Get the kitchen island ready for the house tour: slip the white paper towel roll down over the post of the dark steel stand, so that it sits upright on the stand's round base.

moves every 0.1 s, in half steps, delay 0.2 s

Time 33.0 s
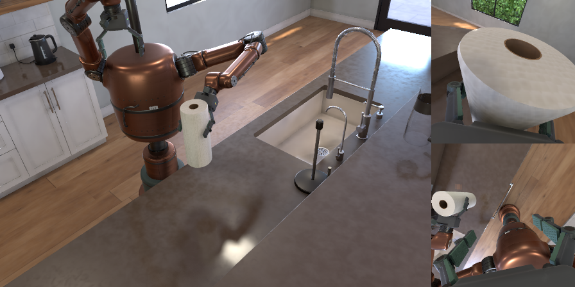C537 R397656610500600500400500500138e339633660 L466727579467545417407499537111e539689704

L606428507500452497500
L605432508500450497500
L607434510501450498500
L608438511500450500500
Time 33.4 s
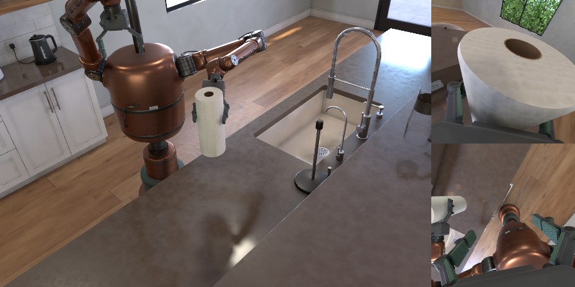C537 R397656610500600500400500500138e339633660 L482716580488545412401500513111e539690709

L611440510500452500500
L611444510501452498500
L615444511501452498500
L617448513501452498500
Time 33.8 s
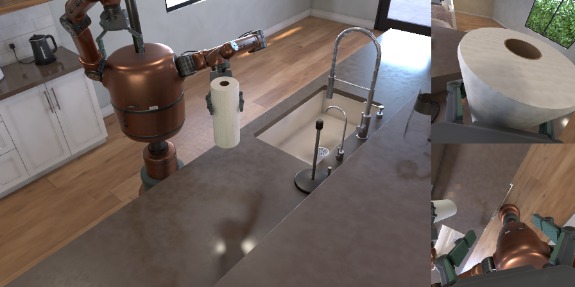C537 R397656610500600500400500500138e339633660 L501706582513545412401499485111e539690712

L621450513501452498500
L626452514501452498500
L629454514501452498500
L631460514500454500500
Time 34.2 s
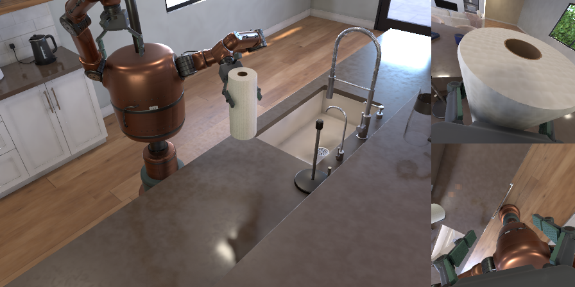C537 R397656610500600500400500500138e339633660 L522698584537546419409500458111e538688711

L634464513498456499500
L634468513500460497500
L635472516501464498500
L630478515501468498500
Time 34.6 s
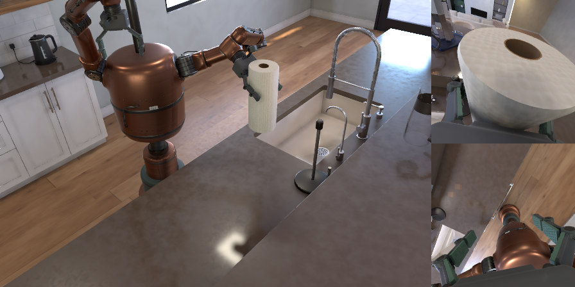C537 R397656610500600500400500500138e339633660 L545691586557546432424499435111e538687708

L617484513501476498500
L597490509501482498500
L568492507500488500500
L543496506
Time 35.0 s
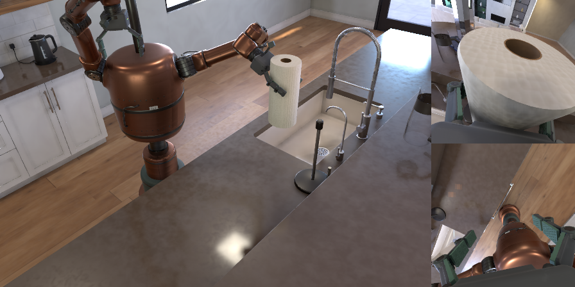C537 R397656610500600500400500500138e339633660 L567688588569546444436500423111e538686706

L520496503498496499500
hold
hold
hold
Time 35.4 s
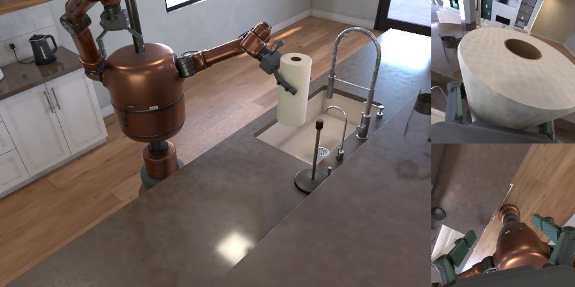C537 R397656610500600500400500500138e339633660 L575688589571546447440500420111e538686706

hold
hold
hold
L496498502
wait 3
L506496502
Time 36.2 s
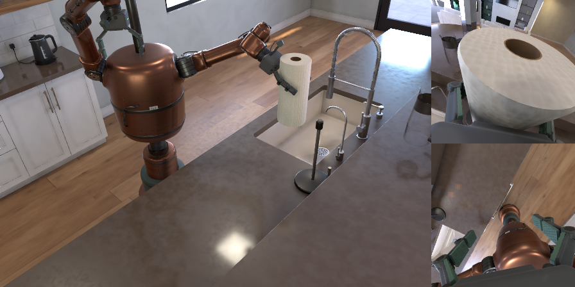C537 R397656610500600500400500500138e339633660 L574688589571545447440500420111e538686706

L516496502
L535498504
L552500508
L573502511
L587502512
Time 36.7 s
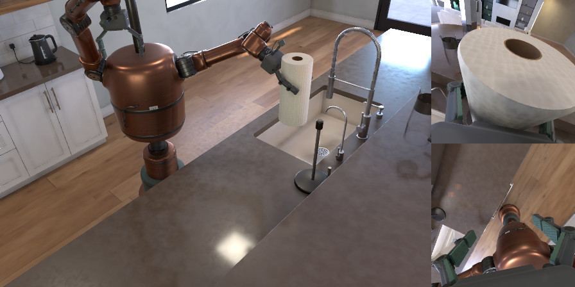C537 R397656610500600500400500500138e339633660 L578687590571545447440500420111e538687707

L594502513
L593504511
L584506512
L573506511
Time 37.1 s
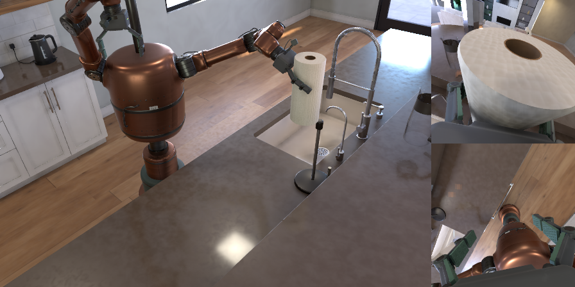C537 R397656610500600500400500500138e339633660 L593688591571546447440500420111e538687708

L554506509
L533504506
L515502504
hold
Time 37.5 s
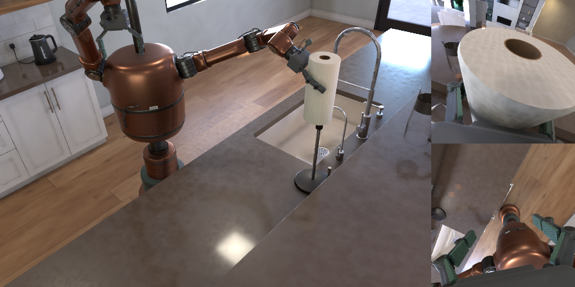C537 R397656610500600500400500500138e339633660 L605690593571546447440500420111e538688708

L499498502
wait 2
L497504500
L497512500
L497520500
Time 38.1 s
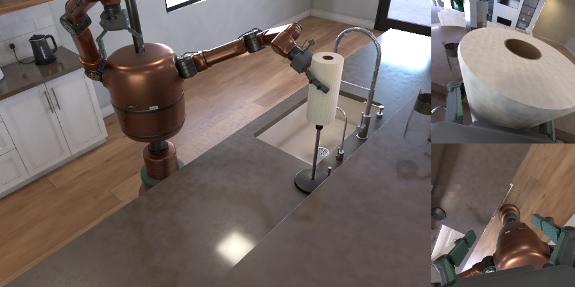C537 R397656610500600500400500500138e339633660 L607690593571545447440500420111e538688708

L497524500
L497524500
L499526502
L499528502
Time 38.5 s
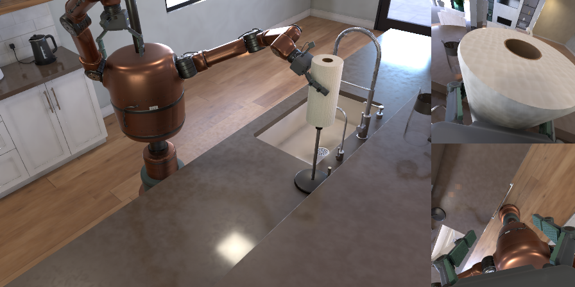C537 R397656610500600500400500500138e339633660 L607694593571545447440500420111e538688709

L497536500
L497552500
L499570502
L499588502
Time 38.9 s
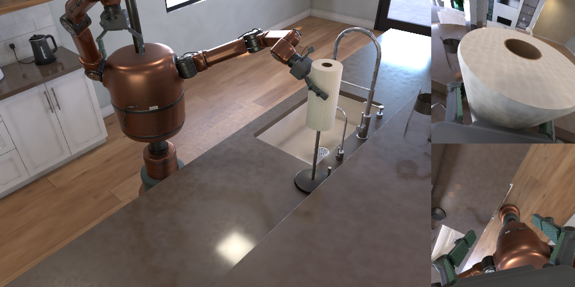C537 R397656610500600500400500500138e339633660 L607700593571545447440500420111e539689711

L499598502
L497606500
L497608500
L497610500
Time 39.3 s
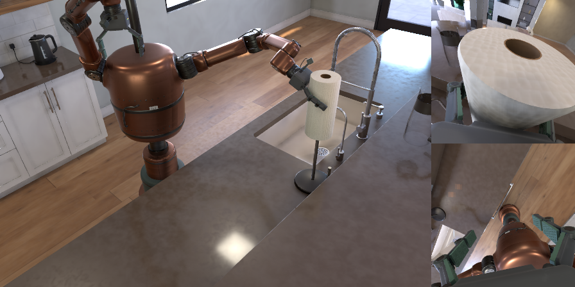C537 R397656610500600500400500500138e339633660 L607713593571545447440500420111e539689713

L496610502
L498608503
L498608503
L499608502
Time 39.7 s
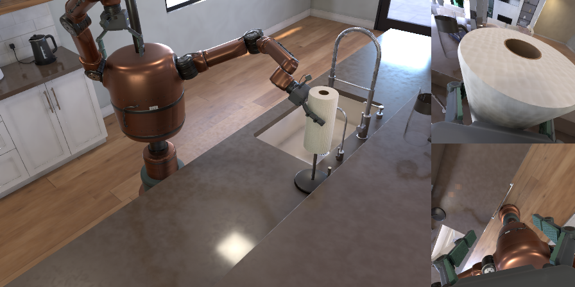C537 R397656610500600500400500500138e339633660 L607732593571545446440500420111e539690712

L497608500
L497608500
L497608500
L498608503
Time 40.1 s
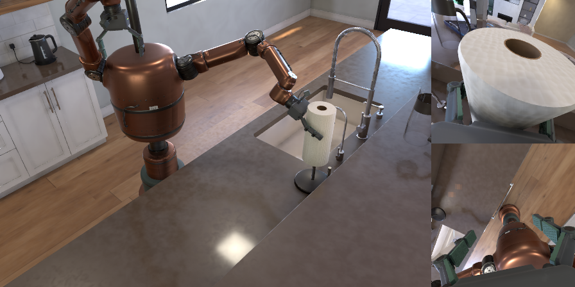C537 R397656610500600500400500500138e339633660 L607751593571545446440500420111e539691708

L498604503e501516450
L498590503
L497568500
L497548500
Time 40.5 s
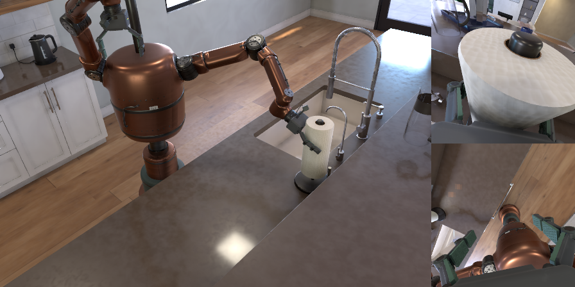C537 R397656610500600500400500500138e339633660 L607772593571545446440500420111e540694698

L498532503
L499518502
L499506502
hold
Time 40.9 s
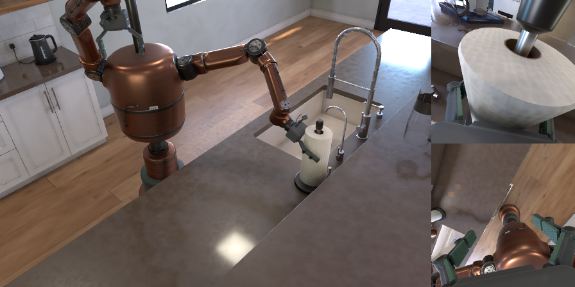C537 R397656610500600500400500500138e339633660 L607781593571545446440500420111e540696694

hold
hold
L500500500501500498527
hold
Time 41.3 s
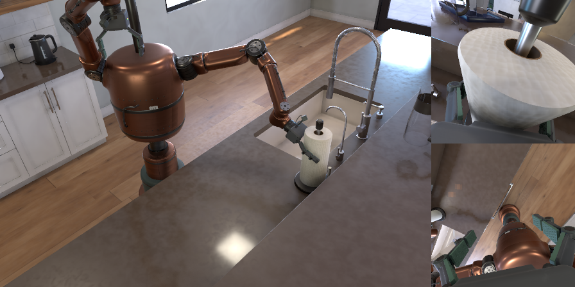C537 R397656610500600500400500500138e339633660 L607781593571545447440500420111e540696694

hold
hold
hold
hold
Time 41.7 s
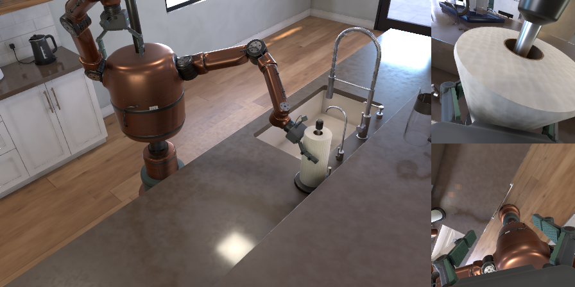C537 R397656610500600500400500500138e339633660 L607781593572545447440501420126e540696694

L499498502
L492494507
L483488512
L466478524
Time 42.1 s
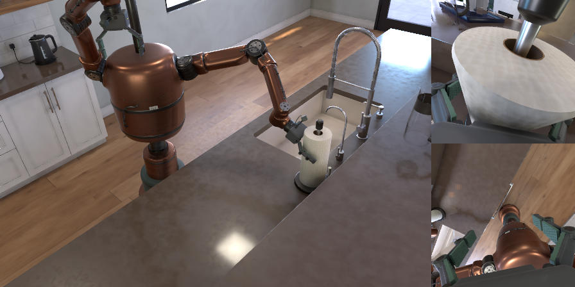C537 R397656610500600500400500500138e339633660 L607781593572545447440501420138e540696694

L452466536
L435454548
L426444556
L420438560
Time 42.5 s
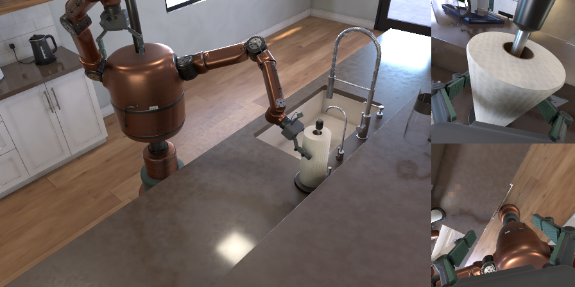C537 R397656610500600500400500500138e339633660 L601777597572545447440501420138e540695699

L422434558
L428436553
L439444546e488498577
L456456534
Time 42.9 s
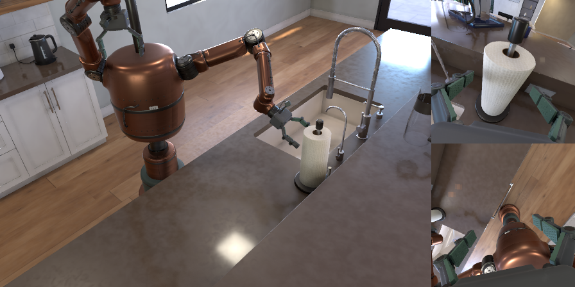C537 R397656610500600500400500500138e339633660 L586766608572545447440501420138e538690719

L471470521
L487484510
L495494504
L497498500
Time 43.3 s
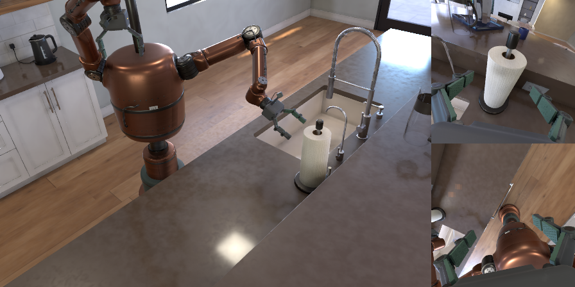C537 R397656610500600500400500500138e339633660 L580760613572545447440501420138e537691726

hold
hold
hold
hold
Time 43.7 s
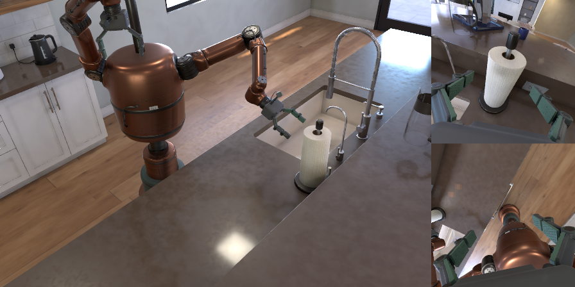C537 R397656610500600500400500500138e339633660 L580759613572545447440501420138e537691727

hold
hold
hold
hold
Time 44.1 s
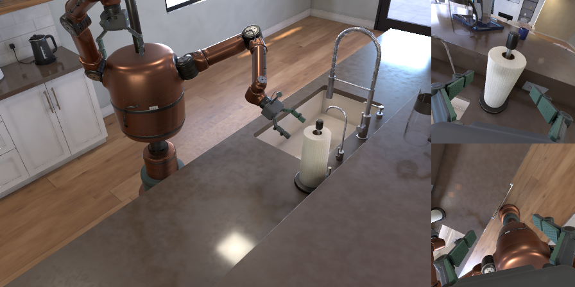C537 R397656610500600500400500500138e339633660 L580760613572545447440501420138e537691727

done
